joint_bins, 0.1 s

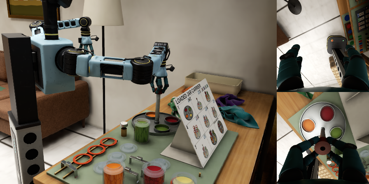R joints 84 48 -76 90 86 -100 137, 521 -244 209, 0 0 -100, -10 -100 0, 16, tips 20 -16 129, 19 16 129, -19 13 129, -19 -15 129. L joints 164 75 -144 122 113 -99 130, 363 323 310, 0 0 -100, 0 -100 0, 112, tips 19 66 131, 19 -66 131, -19 -66 131, -19 66 131. Torso joints 708. Base. Camera -304 -1227 611, 55 78 -31, 82 -57 3

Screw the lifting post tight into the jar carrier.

127 129 129 129 128 128 138 4 128 119 133 127 143 138 127 142 138 127 114 138 128 128 128 128 128 128 128 255 128 128 128 128 128 128 128 128 128 128 128 128 128 128 128 128
